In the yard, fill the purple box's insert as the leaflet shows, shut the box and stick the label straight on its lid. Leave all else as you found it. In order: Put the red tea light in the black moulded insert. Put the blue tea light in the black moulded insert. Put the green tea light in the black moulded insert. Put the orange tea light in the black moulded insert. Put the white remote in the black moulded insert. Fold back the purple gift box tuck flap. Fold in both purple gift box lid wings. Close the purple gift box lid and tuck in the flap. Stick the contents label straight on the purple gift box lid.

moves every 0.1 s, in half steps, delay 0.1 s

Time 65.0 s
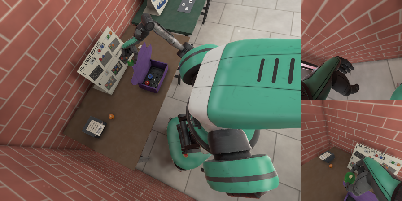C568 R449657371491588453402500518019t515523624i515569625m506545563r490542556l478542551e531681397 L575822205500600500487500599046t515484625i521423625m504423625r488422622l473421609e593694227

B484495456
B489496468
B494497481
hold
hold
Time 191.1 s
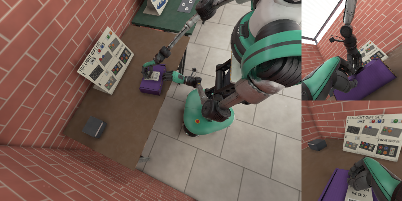C568 R462719381479578441405499532006t515537624i521558626m504558625r487560622l470557609e559651447 L496724381418554521551584485019t515470624i521437625m504437625r488436622l473433610e553672299

Rr498509504 L481532511498498488500
L483518505499498494500
R503522504r498507503l494501500 L488510502m500497501
Rl494501500 Li500497501m500497502
Rr499504502 Lm500496502
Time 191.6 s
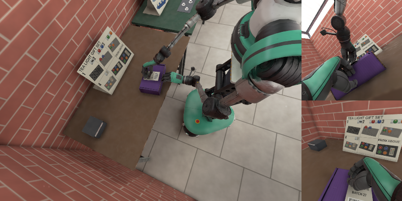C568 R462719381479578441405498532006t515537624i521558626m504558625r487562623l469557610e559651447 L495732383425564519562577485017t515470624i521438625m504439624r488436622l473433610e554673302

hold
Rr499503501 Li500497500m500496502
Rr499502501l495501500
Rr499501501 Li500496500m500495502
R506522501
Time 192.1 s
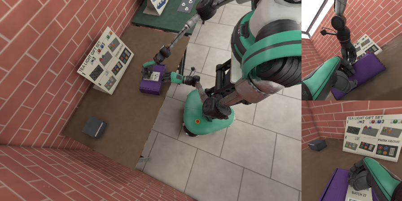C568 R462719381479578441405498532006t515537624i521558626m504558625r487562623l469557609e559651447 L495732383425564519562577485018t515470625i521437625m504438624r488436622l473433610e554673302

R520520497r499500501
R534520495r499499500l495501500 Li501497501m500494503
R541520492l495500500
R545518491r499493498
R543516491r500494499l495499500 Lm500494503
